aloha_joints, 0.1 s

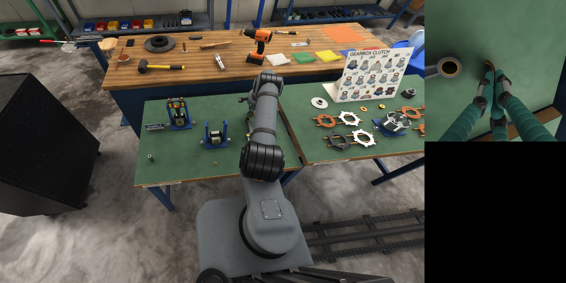R joints 2 18 77 59 -4 27 25, 763 -191 28, 34 -10 -94, 77 60 21, 4. Torso joints 839. Camera 8 161 860, 55 -7 -83, -12 -99 0
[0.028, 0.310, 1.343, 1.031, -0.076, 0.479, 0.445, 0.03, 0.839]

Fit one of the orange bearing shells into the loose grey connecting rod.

[0.017, 0.332, 1.262, 1.136, -0.048, 0.459, 0.402, 0.00, 0.839]
